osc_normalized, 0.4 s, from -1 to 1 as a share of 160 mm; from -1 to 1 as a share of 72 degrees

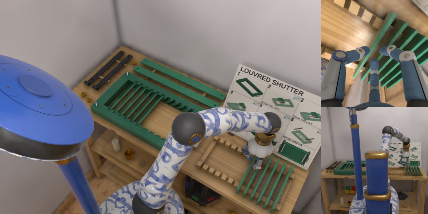R 465 -216 79, 0 0 -100, 3 -100 0, 23, tips 0 -20 146, 17 10 147, -17 10 147. Base. Camera -253 -302 1220, 50 37 -78, 57 -82 -3

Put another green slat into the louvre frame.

[0.001, -0.005, -0.044, 0.000, 0.000, 0.000, 0.66, 0.000, 0.000, 0.000, 0.000, 0.000, 0.000, 0.000, 0.000, 0.000, 0.000, 0.000, 0.000]
